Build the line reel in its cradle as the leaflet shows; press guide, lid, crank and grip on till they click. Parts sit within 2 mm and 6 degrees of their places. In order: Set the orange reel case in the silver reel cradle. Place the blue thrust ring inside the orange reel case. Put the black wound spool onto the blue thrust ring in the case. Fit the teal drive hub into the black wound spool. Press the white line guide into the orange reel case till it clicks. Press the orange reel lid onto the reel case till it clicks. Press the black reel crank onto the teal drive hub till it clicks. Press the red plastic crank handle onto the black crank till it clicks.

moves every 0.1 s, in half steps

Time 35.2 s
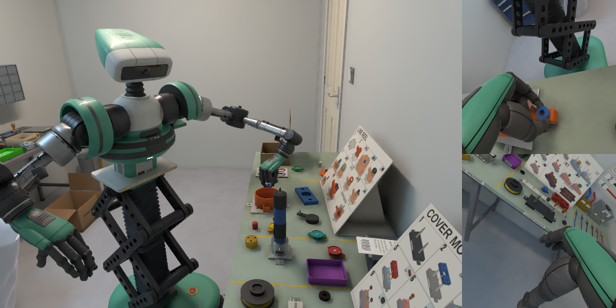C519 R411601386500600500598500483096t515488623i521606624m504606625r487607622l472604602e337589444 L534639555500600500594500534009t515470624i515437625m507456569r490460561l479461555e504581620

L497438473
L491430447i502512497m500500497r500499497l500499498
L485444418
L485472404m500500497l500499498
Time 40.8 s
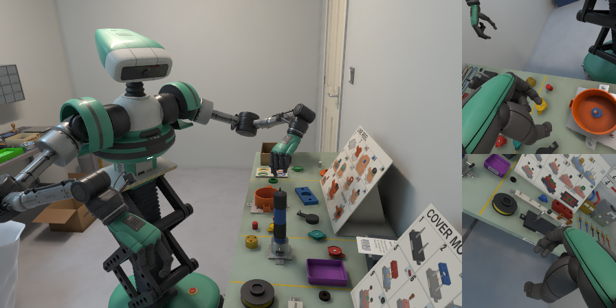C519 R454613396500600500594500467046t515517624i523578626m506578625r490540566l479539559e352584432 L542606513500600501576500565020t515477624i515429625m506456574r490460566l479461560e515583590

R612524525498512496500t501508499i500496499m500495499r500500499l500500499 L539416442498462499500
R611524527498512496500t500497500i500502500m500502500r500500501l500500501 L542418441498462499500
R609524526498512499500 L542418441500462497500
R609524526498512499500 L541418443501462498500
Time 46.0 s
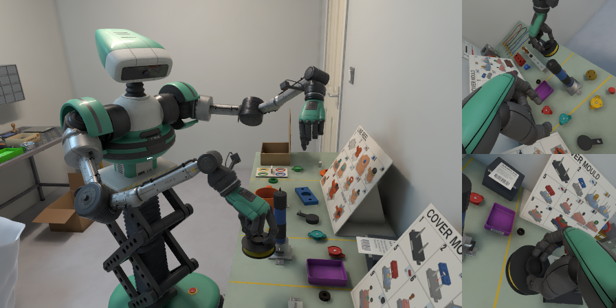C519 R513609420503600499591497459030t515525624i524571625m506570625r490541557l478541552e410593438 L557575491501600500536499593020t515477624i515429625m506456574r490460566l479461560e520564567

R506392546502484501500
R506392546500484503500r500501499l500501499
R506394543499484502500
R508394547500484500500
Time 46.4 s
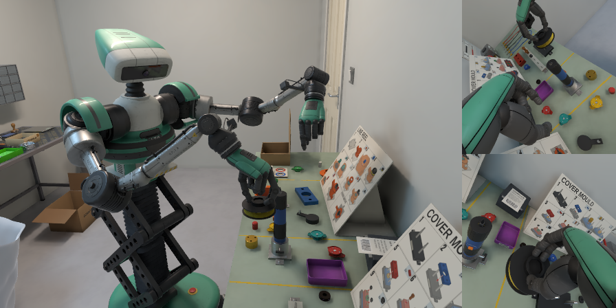C519 R514587429502600498595497469030t515525624i524571625m506570625r490542556l478542551e417585437 L557575491501600500536499593020t515477624i515429625m506456574r490460566l479461560e520564567

R509398553500482500500
R511406564502478501500
R513418575500474500500
R514434591500470500500e536458515
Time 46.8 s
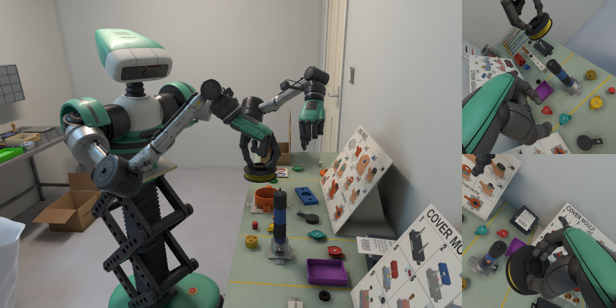C519 R517569443502600499599497485030t515525624i524571625m506570625r490542556l478542551e425575440 L557575491501600500536499593020t515477624i515429625m506456574r490460566l479461560e520564567

R514452601500466500500e526454509
R517470608502462501500e516450502
R517486610502460501500e513454502
R518496613500460500500e521472515 Le502494504
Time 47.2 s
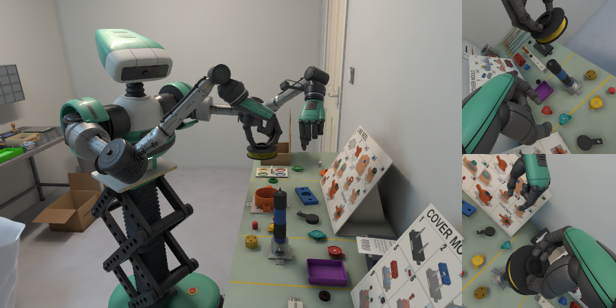C519 R520564464502600499599498511030t515525624i524571625m506570625r490542556l478542551e430566441 L557575491501600500536499593020t515477624i515429625m506456574r490460566l479461560e520564567

R518500616501462498500e532488530
R518504616503462500500
R518514613503462500500
R517528608500462500500
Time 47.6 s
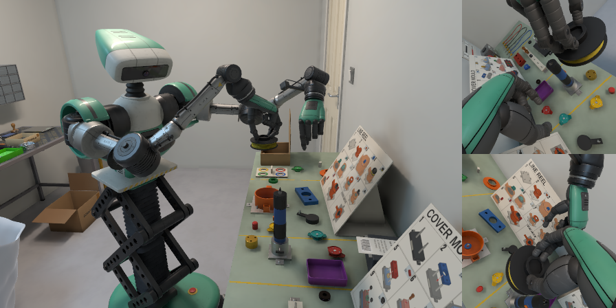C519 R524566487502600501593498537030t515525624i524571625m506570625r490542556l478542551e436564448 L557575491501600500536499593020t515477624i515429625m506456574r490460566l479461560e520564568

R516544602500464500500
R514560594501468498500
R513576582503472500500e509524521
R509588570501476498500e499514504
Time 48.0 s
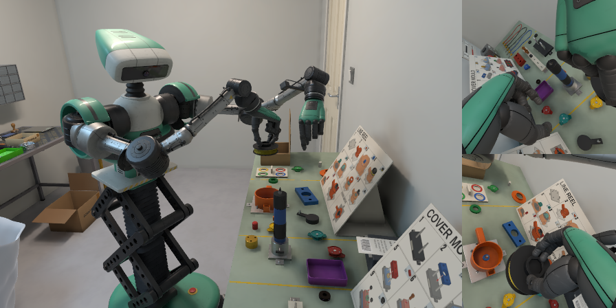C519 R527579506502600501583498556030t515525624i524571625m506570625r490542556l478542551e441569456 L557575491501600500536499593020t515477624i515429625m506456574r490460566l479461560e520564568

R508596557500480500500e497512500
R506602553501482498500e499516504
R507604552503482500500e501514508
R507600552501482498500e505504511
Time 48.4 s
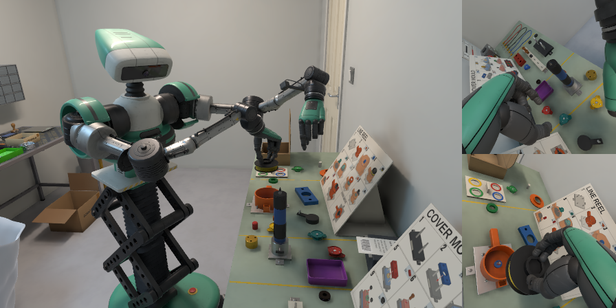C519 R529599516502600502575498567030t515525624i524571625m506570625r490542556l478542551e441571457 L557575491501600500536499593020t515477624i515429625m506456574r490460566l479461560e520563568

R506602551500482500500e510498514
R506600551500484500500e513494519
R506596546502484501500e514504529
R506582536501486498500e511516533
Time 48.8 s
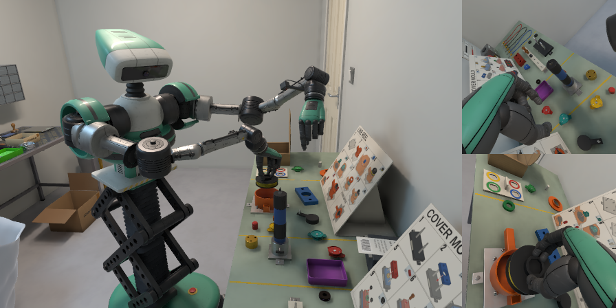C519 R530619526501600502566498575030t515525624i524571625m506570625r490542556l478542551e444571461 L557575491501600500536499593020t515477624i515429625m506456574r490460566l479461560e520564568

R504562525501492498500
R501538513
R499516504
hold
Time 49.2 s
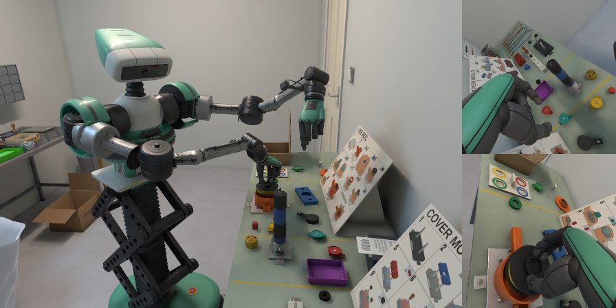C519 R531626529502600502565497576030t515525624i524571625m506570625r490542556l478542551e444575465 L557575491501600500536499593020t515477624i515429625m506456574r490460566l479461560e520563568

hold
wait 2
R500498500500498500500
hold
R500500497500496500500
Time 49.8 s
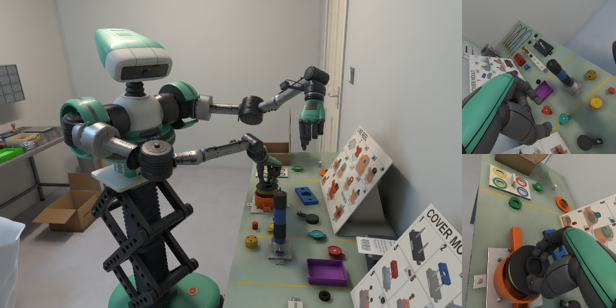C519 R531626528502600502564497577030t515525624i524571625m506570625r490542556l478542551e444575465 L557575491501600500536499593020t515477624i515429625m506456574r490460566l479461560e520563568

R501502496500496500500
R500502493500494500500
R501506496
R500514497
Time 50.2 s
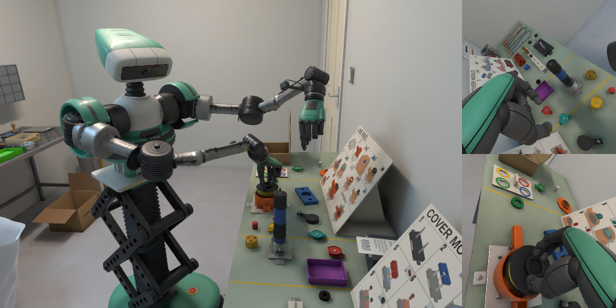C519 R531627527502600502561497579030t515525624i524571625m506570625r490542556l478542551e444575465 L557575491501600500536499593020t515477624i515429625m506456574r490460566l479461560e520563568

R500522500
R500526500
R500526500
R500526500
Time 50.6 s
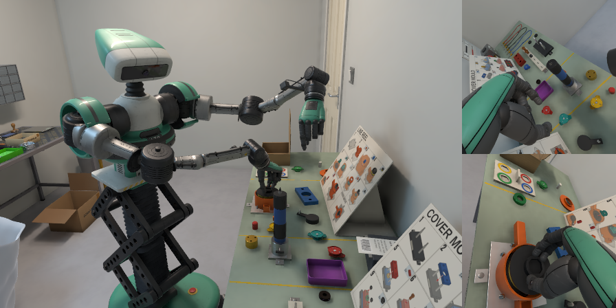C519 R531631527502600502561497579030t515525624i524571625m506570625r490542556l478542551e444578467 L557575491501600500536499593020t515477624i515429625m506456574r490460566l479461560e520563568

R499526502
R499522502
R499514502
R500506500
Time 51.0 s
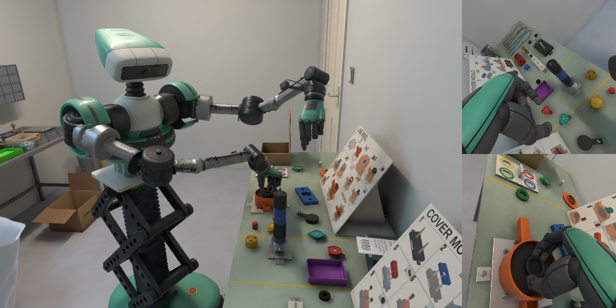C519 R531636527502600502561497579030t515525624i524571625m506570625r490542556l478542551e444580468 L557575491501600500536499593020t515477624i515429625m506456574r490460566l479461560e520563568

hold
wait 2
Lt500501500i500499501m500500501
Lt500508502i501490502m499499512
Lt500521502i502479502m498489532
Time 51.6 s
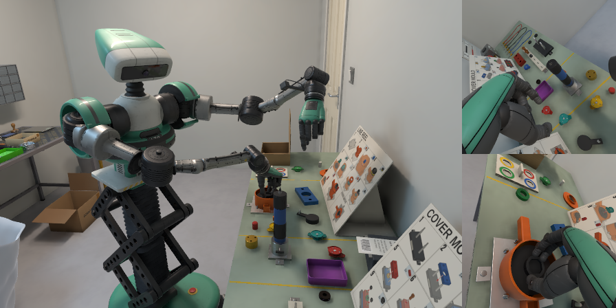C519 R531637527502600502561497579030t515525624i524571625m506570625r490542556l478542551e444580468 L557575491501600500536499593024t515480625i516425627m506457578r490460566l479461560e520563568

Lt500529499i506472499m498463546
Lt500525497i506478497m500443536
Li506488497m502455516
Lm502472501
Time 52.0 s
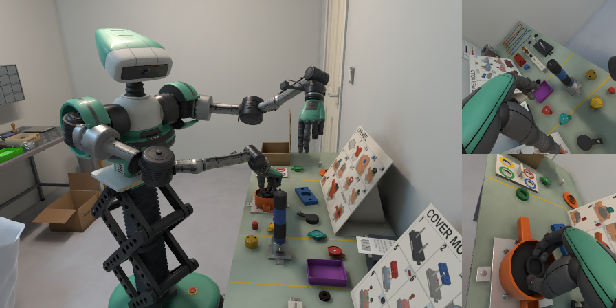C519 R531637527502600502561497579030t515525624i524571625m506570625r490542556l478542551e444580468 L557575491501600500536499593095t515510624i522396625m505404626r490460566l479461560e520563568

Lt500502499
hold
Lt500501500m500499500
Rt500515496i499494499m500492497r500501500
Rt500504499i500498500m500498499r500501500
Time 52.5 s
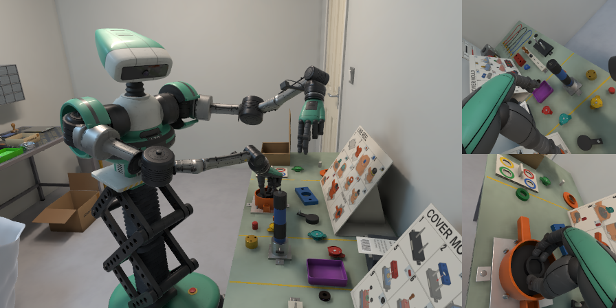C519 R531637527502600502561497579031t515525624i524571625m506571625r490543556l478542551e444580468 L557575491501600500536499593096t515512623i524394624m506394625r490460566l479461560e520563568

Rt500499500i500501500m500501500r500499500
Rt500499500i500501500m500501500r500499500
Rt500499500i500502500m500502500
Rt500499500i500502500m500502500
Rt500499500
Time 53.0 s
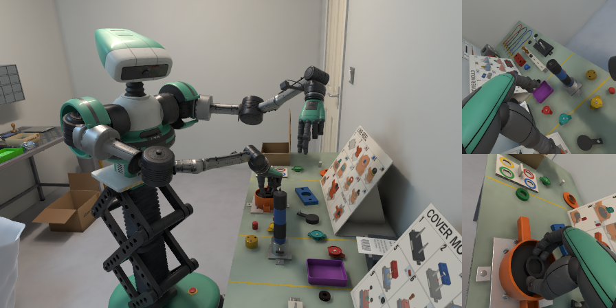C519 R531637527502600502561497579036t515522624i524573625m506573625r490542556l478542551e444580468 L557575491501600500536499593096t515512623i524394624m506394625r490460566l479461560e520563568

Ri500500499
R498496499t500498500i500499500r500499502l500499502 Lt500497501i500503501m500504500
R498480499r500499503l500499503 Lt500491501i500509501m500509500
R498458496i500500501r500499507l501498506 Lt500489501i500511501m500512500
R493434483500506500500l501499503e497464466 Lt500489500i500512500m500512500
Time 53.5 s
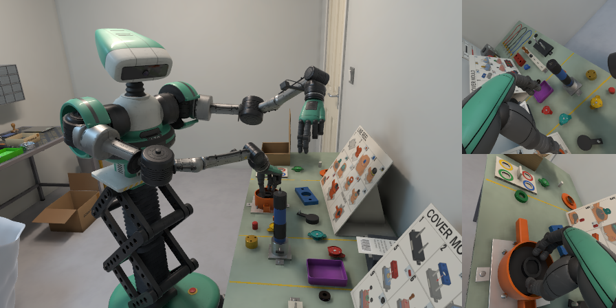C519 R531633527502600502561497579038t515520624i524573625m506574625r490541560l478540554e444579467 L557575491501600500536499593086t515504624i524403626m506403625r490460566l479461560e520563568

R487420466500514500500r500500504 Lt500488500i500511500m500512500
R481414447499520502500r500500502l500500502 Lt500487500i500511500m500512500
R477412439499524502500r500500502 L500502497t500495500i500501500m500502500l500500499
R475412435499526502500r500500502 L503518492500496500500t500492500i500503500m500503500r500500498l500499498
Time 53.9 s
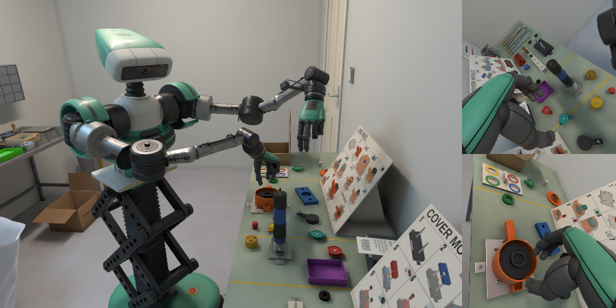C519 R528616518502600501571498571038t515520624i524573626m506574625r490540564l478540557e440570455 L557575491501600500536499593060t515490624i524415626m506416625r490460566l479461560e520563568

R476414437500526503500l500500502e469450444 L505540486500492500500t500497500i500504500m500503500r500501500l500499500
R476414437500526503500 L508568479500488500500t500497500i500502500m500503500r500501500
R477414435499526502500 L511588471500484500500t500501500i500501500m500502500r500500501l500501501
R476414437499524502500l501499501 L513600465500482500500t500501500i500501500
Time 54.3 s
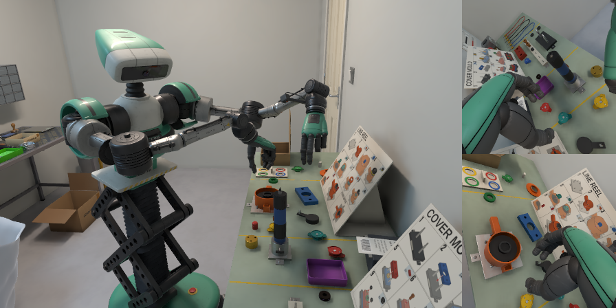C519 R523601507502600501581498558038t515520624i524573626m506574625r490540566l478540559e433561444 L558585487501600500530499595055t515487624i524417626m506418625r490460566l479460559e519569568

R476414437499524502500 L514602463500480500500
R476414437498524503500 L514604463500480500500
R478418441498524503500e470452476 L513604465498480499500
R483432451499520502500e476460483 L513604465498480499500
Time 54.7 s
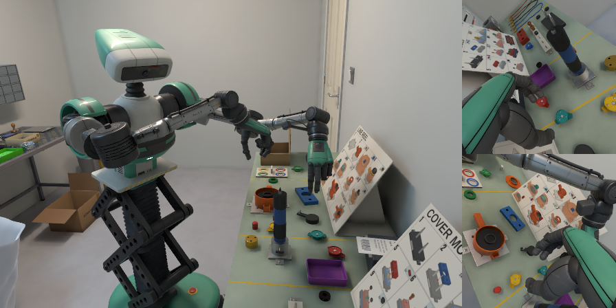C519 R518584494501600500590499543038t515520624i524573626m506574625r490540566l479539560e427552438 L561605480500600501517499599055t515488624i524419626m506419625r490460566l478461560e516577565

R487452464499514502500e478470487 L514604466498480499500
R491474481500508500500e487484494 L514598466500482500500
Re498496499 L512590469501484498500
L507570480500490497500
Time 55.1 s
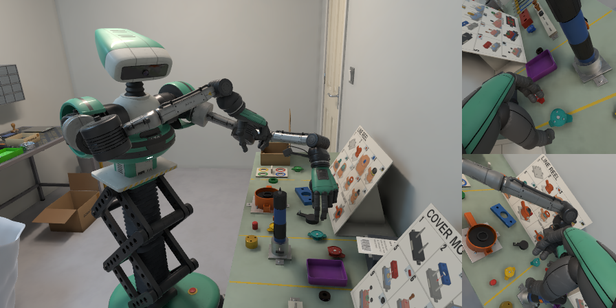C519 R516575488501600500594499535038t515520624i524573626m506574625r490540566l479539560e424548436 L564626473499600501504499600055t515488624i524419626m506419625r490460566l478461560e513582558

R502502501 L504550491500494497500
L502522497
hold
hold
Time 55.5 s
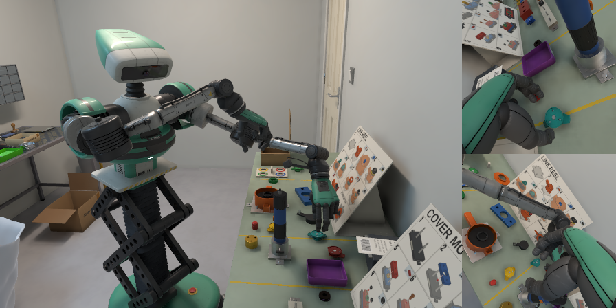C519 R516575488501600500594499535038t515520624i524573626m506574625r490540566l479539560e424549436 L565635471501600501500499600055t515488624i524419626m506419625r490460566l478461560e512584557

hold
L502502501
L500516503499500502500
L500532503
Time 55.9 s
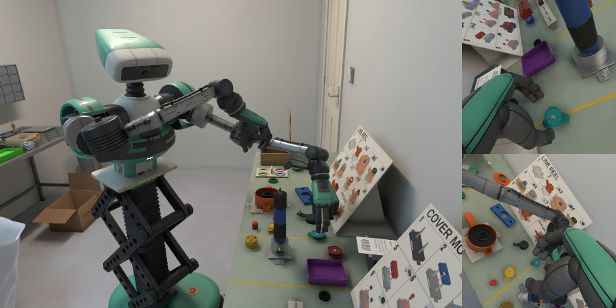C519 R516575488501600500594499535038t515520624i524573626m506574625r490540566l479539560e424549436 L565636471500600500500500600055t515488624i524419626m506419625r490460566l478461560e511585557

L498540503
L499538502
L499530502
L500522500
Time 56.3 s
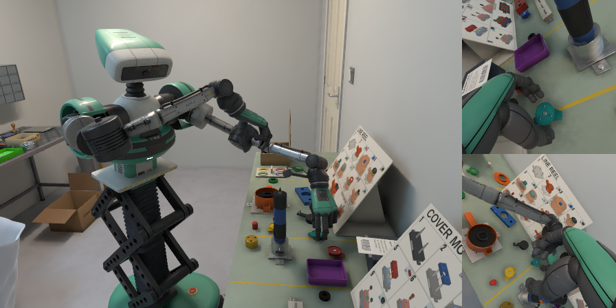C519 R516575488501600500594499535038t515520624i524573626m506574625r490540566l479539560e424549436 L565644472500600500500500600055t515488624i524419626m506419625r490460566l478461560e510587555

hold
L498502499
hold
Lt500495500i500505500m500505500
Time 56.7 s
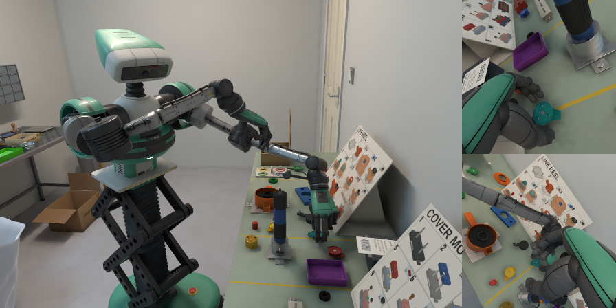C519 R516575488501600500594499535038t515520624i524573626m506574625r490540566l479539560e424549436 L565644471500600500500500600054t515488624i524419626m506419625r490460566l478461560e510587555

hold
Lt500495500i500505500m500505500
Lt500496500i500506500m500505500
Lt500496500i500506500m500505500
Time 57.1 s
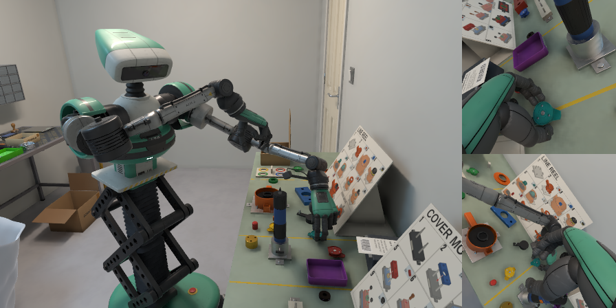C519 R516575488501600500594499535038t515520624i524573626m506574625r490540566l479539560e424549436 L565644471500600500500500600041t515482624i524427626m506426625r490460566l478461560e510587555

Lt500496500i500506500m500505500
Lt500496500i500506500m500505500
Lt500501500i500504500m500505500
Lt500499500m500501500
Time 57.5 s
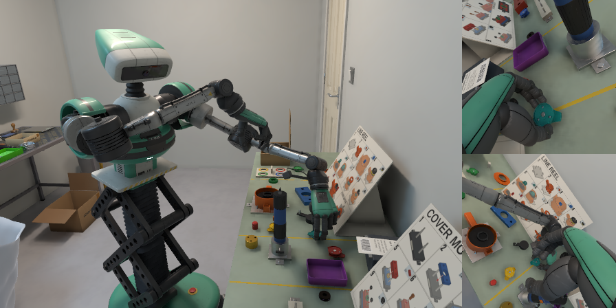C519 R516575488501600500594499535038t515520624i524573626m506574625r490540566l479539560e424549436 L565644471500600500500500600036t515482625i524431626m506431626r490460566l478461560e510587555

Lt500490498i499505498m500502498r500500499l500499499
L500500500t501480496i499508498m500505498r500500497l501500497
Lt502476494i498511497m500509497l501499497
Lr500500497
